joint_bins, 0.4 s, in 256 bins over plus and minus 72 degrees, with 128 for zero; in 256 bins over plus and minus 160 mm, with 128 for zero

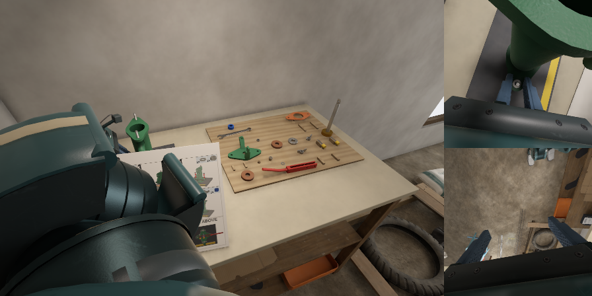R joints -4 119 20 109 122 -93 26, 357 -382 429, 0 0 -100, 0 100 0, 110. L joints 126 121 -132 49 -66 66 -86, 144 747 76, 49 -9 -87, -18 -98 0, 21. Torso joints 478. Base. Head 54 40. Camera 79 69 616, 45 62 -64, 81 -58 0

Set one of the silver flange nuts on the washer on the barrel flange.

128 128 128 128 128 128 128 255 114 130 142 134 129 133 130 49 128 128 128 128 128 128
